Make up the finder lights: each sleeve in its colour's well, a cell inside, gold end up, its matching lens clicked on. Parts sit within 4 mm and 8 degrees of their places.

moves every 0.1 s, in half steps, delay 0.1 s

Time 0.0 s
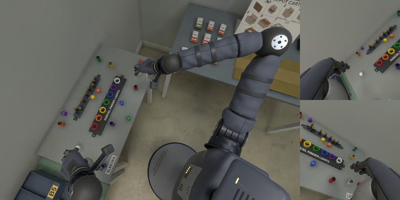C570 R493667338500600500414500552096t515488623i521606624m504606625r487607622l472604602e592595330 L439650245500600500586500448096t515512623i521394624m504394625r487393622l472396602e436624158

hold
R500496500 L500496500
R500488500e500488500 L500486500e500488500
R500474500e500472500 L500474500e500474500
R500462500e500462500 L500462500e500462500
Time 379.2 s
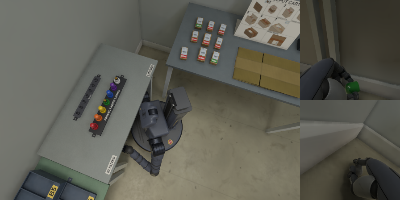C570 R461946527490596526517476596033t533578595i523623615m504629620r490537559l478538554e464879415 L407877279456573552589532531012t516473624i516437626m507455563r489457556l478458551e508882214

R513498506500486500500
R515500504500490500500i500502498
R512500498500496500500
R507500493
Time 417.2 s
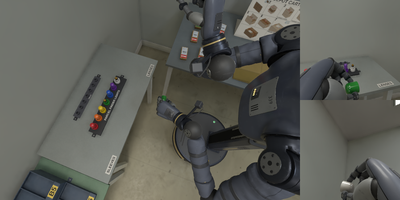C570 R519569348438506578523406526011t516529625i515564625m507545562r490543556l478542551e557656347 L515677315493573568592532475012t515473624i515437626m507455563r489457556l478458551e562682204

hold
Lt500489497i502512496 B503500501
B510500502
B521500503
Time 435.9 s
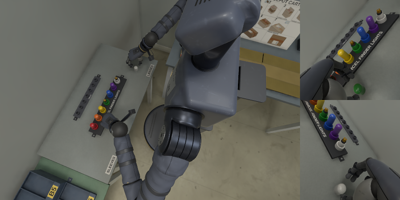C570 R474715388500600500402500481036t515522625i524572625m506573626r490540566l478539560e556643445 L446715294500600500577500437036t515478624i524428625m506427626r490460566l479461560e490665201

R500504502 L500502500
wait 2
L500500500
hold
R500500500 L500502500
R500508500 L500510500
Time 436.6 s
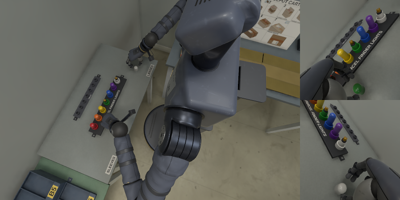C570 R474716389500600500402500481036t515522625i524572625m506573626r490540566l478539560e556643445 L446716294500600500577500437036t515478624i524428625m506427626r490460566l479461560e490666201

R500520500 L502520500
R500530498 L502528500
R500532498 L500532500
R500528500 L500528500
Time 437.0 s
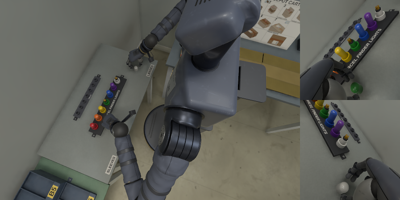C570 R474720388500600500402500481036t515522625i524572625m506573626r490540566l478539560e556646444 L447720294500600500578500437036t515478624i524428625m506427626r490460566l479461560e492667202

R500520500 L500520500
L500510500
hold
R500500500
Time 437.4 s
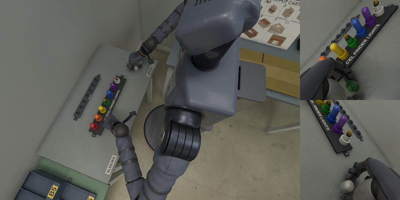C570 R474724389500600501402500481036t515522625i524572625m506573626r490540566l478539560e556648443 L447724294500600500577500437036t515478624i524428625m506427626r490460566l479461560e493668203

hold
Rt500506500i500497501m500495500 Lt500496500i500504500m500505499
Rt500507500i500490501m500494500 L500500500t500495500i500510500m500506499
R500502500i500493500m500494500 L500502500i500507500m500506499
Rt500505499i500493499m500494499 Lt500496500i500505500m500505500
Rm500498499l501500499 Lt500497500i500503500m500504500
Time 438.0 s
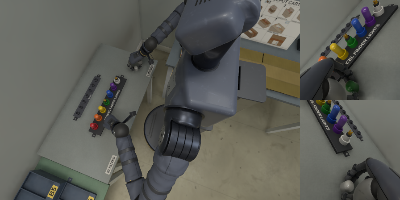C570 R474724388500600500402500481023t515528625i524565626m506567626r490540566l478539560e556648443 L447724294500600500578500437024t515474624i524435625m506433625r490460566l479461560e493668203

Rt500508498i499495499m500497499r500501498l501500498 Lt500496500i500502500m500503500
Rt501512496i499493498m500496498r500500497l501500497 Lt500498500m500501500
Rt501512497m500495498r500500497 Lt500493498i499503499m500502499r500500498l500500498
R500498500t502512497i499492498m500495498r500500497l501500497 Lt501488496i499505498m500505498r500500497l501500497
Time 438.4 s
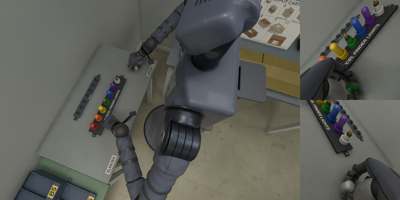C570 R474724389500600501402500481019t515530624i524564625m506565625r490540564l479539558e556648443 L447724294500600500578500437021t515472625i524437625m506435625r490460566l479461560e493668203

R498490500r500500497 Lt501487496i499506498m500506497r500500497
R495480497r500500497l500500498 L500498500t501487496i499507498m500508497r500500497l501499497
R484466488r500500497l500500498 L498488500t501488497r500500497
R470458476t501513496m500495498l500500498 L495474507r500500497l501500498
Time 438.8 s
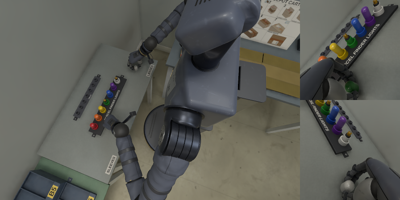C570 R474721388500600501402500481019t515530624i524563626m506564625r490540561l479539555e555648443 L447724294500600500578500437018t515470624i523438625m507436625r490460562l479460556e492668202

R454454465i499492497r500501497l500501498e456526493 L488456524500502500500r500500497l500500498
R445454456l500501498 L479444546
R438458451 L468442566500504498500r500499497l500500498
R436462449498498500500 L463446576500506498500
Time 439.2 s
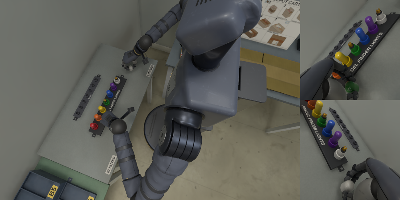C570 R462710378500600501402500481019t515530624i524563625m507564625r490541557l479540552e543656440 L442712303501600500576500436018t515471624i523438625m507436625r490460559l479460553e484671210

R436464451t502513496i498492498r499501499l500501499 L460450581500508500500m499506498l500499498e434516581
R438468451 L460456583500508500500r499499498
R444478454 L465470576500506500500
R452488463r500502499 L470486565500504502500
